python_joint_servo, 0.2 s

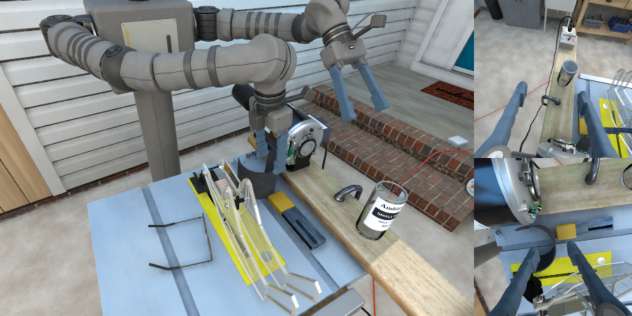R joints 90 -8 -68 38 -142 118 98, 659 85 137, 3 15 -99, 100 -5 2, 56. L joints 93 46 -73 90 -145 88 17, 742 274 268, 73 -3 -68, -4 -100 0, 100. Camera 1029 -276 551, -64 44 -63, 54 84 5
right.servo_j([1.573, -0.146, -1.192, 0.663, -2.480, 2.063, 1.712])
right.gripper.move(0.056)
left.servo_j([1.622, 0.795, -1.270, 1.572, -2.528, 1.532, 0.289])
left.gripper.move(0.100)

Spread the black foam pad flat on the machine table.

right.servo_j([1.539, -0.143, -1.264, 0.676, -2.414, 1.968, 1.780])
